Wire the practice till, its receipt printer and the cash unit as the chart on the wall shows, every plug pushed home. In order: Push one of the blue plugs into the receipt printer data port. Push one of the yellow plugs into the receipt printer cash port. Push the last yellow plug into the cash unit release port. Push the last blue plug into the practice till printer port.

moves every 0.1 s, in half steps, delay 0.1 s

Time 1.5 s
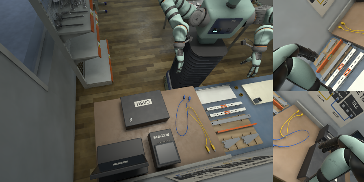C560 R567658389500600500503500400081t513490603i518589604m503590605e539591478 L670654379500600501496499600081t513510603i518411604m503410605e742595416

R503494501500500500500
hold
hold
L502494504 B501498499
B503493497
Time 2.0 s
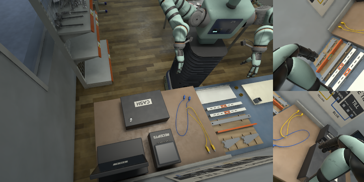C560 R567657389500600500503500400081t513490603i518589604m503590605e539591478 L670653379500600500497500600081t513510603i518411604m503410605e742595415

B506487494
B510481491
B513476489
B515471487
B517465484
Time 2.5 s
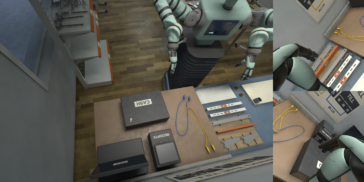C560 R552657386500600500499500400081t513490603i518589604m503590605e527591476 L655653372500600500500500600081t513510603i518411604m503410605e728595406

B519460482
B521456480
B523451478
B525448476
B527445474
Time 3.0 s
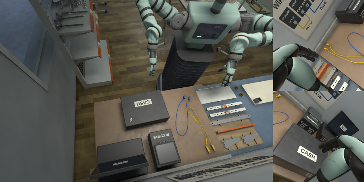C560 R518657383500600500491500400081t513490603i518589604m503590605e501591474 L620653361500600500508500600081t513510603i518411604m503410605e695595389

R499498503 B528442473
B529439473
B530438472
B531436471
B531435471
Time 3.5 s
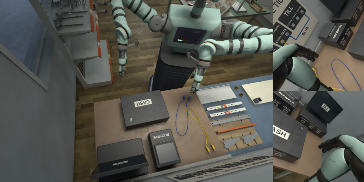C560 R468657383500600500480500402081t513490603i518589604m503590605e466591475 L566653349500600500520500598081t513510603i518411604m503410605e649595369

B530436471
B530437471
B530437471
B530438472
B529440473
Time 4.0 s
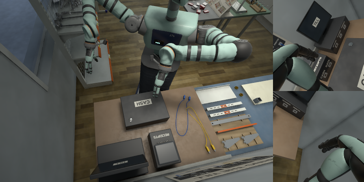C560 R426657387500600500470500405081t513490603i518589604m503590605e430591481 L520653344500600500530500595081t513510603i518411604m503410605e600595355

B527443474
B526446475
B524450477
B522453479
B521457480
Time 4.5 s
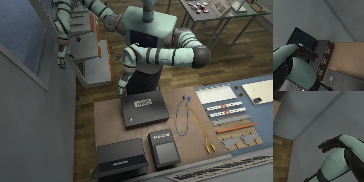C560 R385657396500600500460500408081t513490603i518589604m503590605e400591488 L474653343500600500539500592081t513510603i518411604m503410605e558595347

B519463483
B516468485
B513472487
B511478490
B508484493
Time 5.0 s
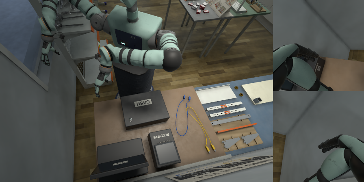C560 R364658402500600500456500410081t513490603i518589604m503590605e383591493 L451653345501600500544500590081t513510603i518411604m503410605e534595344

B505490495
B503495498
hold
hold
hold
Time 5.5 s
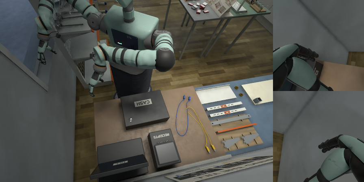C560 R362657403500600500455500411081t513490603i518589604m503590605e380591494 L448653345500600500544500590081t513510603i518411604m503410605e529595343

hold
hold
hold
hold
hold
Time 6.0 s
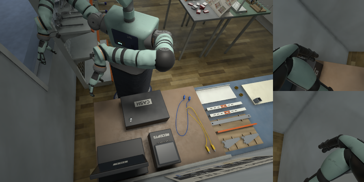C560 R362657403500600500455500411081t513490603i518589604m503590605e380591494 L448653345500600500544500590081t513510603i518411604m503410605e529595343

L523506493500506500500t500496501i500504501m500504500
L543516484499512498500m500505500
L561522475499516498500t500496501i500505501m500505500
L572528470499520498500t500494500i500506500m500505500
L580532468499522498500t500494500m500505500
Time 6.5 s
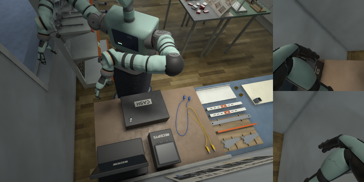C560 R362657403500600500455500411081t513490603i518589604m503590605e380591494 L462660339502600499557500582073t513504605i518419606m503417605e544601340

L586536466499524498500i500504500m500505500
L587536465499524498500t500495500i500505500m500505500
L588536466496524497500t500494500i500505500m500505500
L587536465496524497500i500504500m500505500
L587536465499524498500t500495500i500505500m500505500
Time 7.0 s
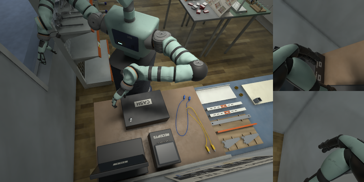C560 R362657403500600500455500411081t513490603i518589604m503590605e380591494 L483669329503600496573500569059t513496604i518425605m503424605e573611344

L587536465499524498500t500495500i500505500m500505500
L587536465496524497500t500495500i500505500m500505500
L587536465496524497500t500495500i500505500m500505500
L587536465499524498500t500496500i500505500m500505500
L586536466499524498500t500496500i500505500m500505500
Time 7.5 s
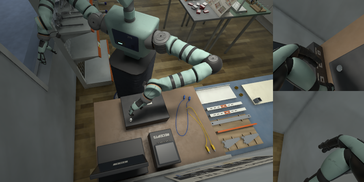C560 R362657403500600500455500411081t513490603i518589604m503590605e380591494 L510681318503600494588500548044t513489604i518433605m504432605e592614357

L585536464496524497500t500496500i500505500m500505500
L586536463496526497500t500496500i500505500m500505500
L586534466497526499500t500496500i500505500m500505500
L576530470496522500500t500496500i500505500m500505500
L564526476495518498500t500496500i500505500m500505500
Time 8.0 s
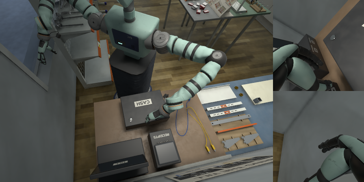C560 R362657403500600500455500411081t513490603i518589604m503590605e380591494 L530690308502600491596501529032t513484604i518440605m504439605e599615363

L549520481497516499500t500496500i500506500m500505500
L534512488499512498500t500496500i500506500m500505500
L517506494t500496500i500506500m500505500
L504500500t500496500i500506500m500505500
Lt500495500i500506500m500505500
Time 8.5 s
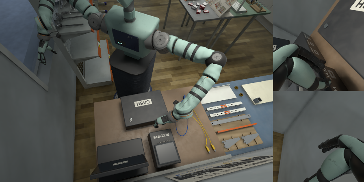C560 R362657403500600500455500411081t513490603i518589604m503590605e380591494 L538694305502599490598500521019t513479605i518449606m504447605e599617363

Lt500495500i500506500m500505500
Lt500495500i500506500m500505500
Lt499495500i500506500m500505500
L501496502t499495500m500505500
L502494504t500495500m500505500
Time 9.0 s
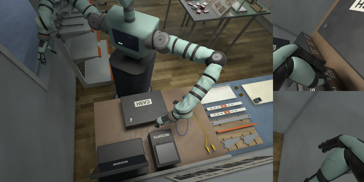C560 R362657403500600500455500411081t513490603i518589604m503590605e380591494 L538694305502599490598500521002t512471605i518457606m504455606e599617364

Lt500495500m500504500
Lt500495500
Lt500495500
Lt500495499i500503499m500502499
L499510503t502485494i499511496m500505497
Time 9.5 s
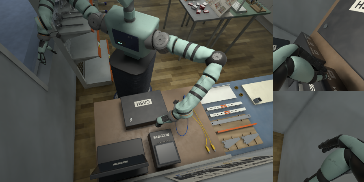C560 R362657403500600500455500411081t513490603i518589604m503590605e380591494 L538694305502599490598500521000t512466605i518458606m504458605e599617364

L499530503t502484493i499512495m500506497
L499548503t501492497i499506498m500502499e489520481
L499558503500502500500t501500500i498501500m500499501e489522481
L499552503t500501500i498500500e489526481
L500538504t500499499e491520486
